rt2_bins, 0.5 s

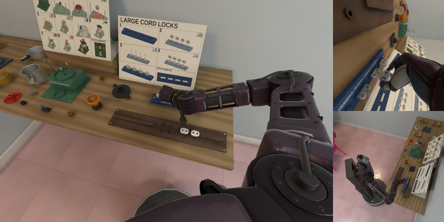R 523 -208 57, 62 -45 -64, 59 80 1, 19, tips 13 17 105, 12 61 105, 6 37 56, -8 34 50, -18 34 45. Base. Head -22 54. Camera 118 -30 551, 54 -22 -81, -38 -93 0

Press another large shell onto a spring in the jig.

0 128 128 129 128 128 128 240 128 128 128 128 128 128 128 128 128 128 128 128 128 128 128 128 128 128 128 128
